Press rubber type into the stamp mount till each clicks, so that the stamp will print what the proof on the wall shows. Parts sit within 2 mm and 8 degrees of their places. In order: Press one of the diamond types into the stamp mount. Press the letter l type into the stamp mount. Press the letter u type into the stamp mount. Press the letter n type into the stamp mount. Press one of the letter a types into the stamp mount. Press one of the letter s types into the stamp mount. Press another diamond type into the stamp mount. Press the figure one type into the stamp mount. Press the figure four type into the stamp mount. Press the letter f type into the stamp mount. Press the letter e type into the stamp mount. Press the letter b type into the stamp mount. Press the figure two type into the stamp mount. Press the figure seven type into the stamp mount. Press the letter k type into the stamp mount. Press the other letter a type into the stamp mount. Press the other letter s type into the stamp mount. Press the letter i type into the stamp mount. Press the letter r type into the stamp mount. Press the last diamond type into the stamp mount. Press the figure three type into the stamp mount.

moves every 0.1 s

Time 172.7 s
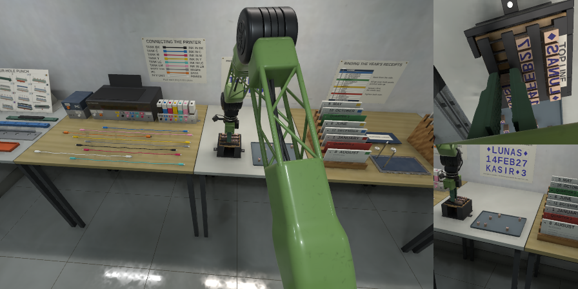C540 R514681465499600500507500600013e528532388

R500510500
hold
hold
R501502500
R501500500
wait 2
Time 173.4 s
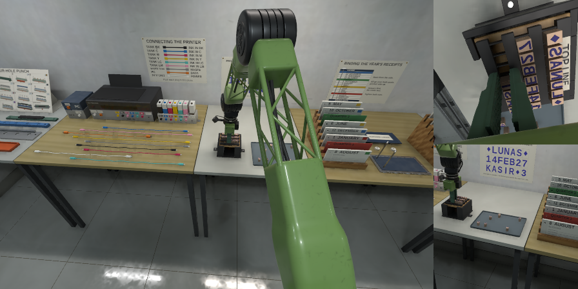C540 R514682465499600500507500600013e527533388

R501499500500500499510
R501499500500500499504
hold
hold
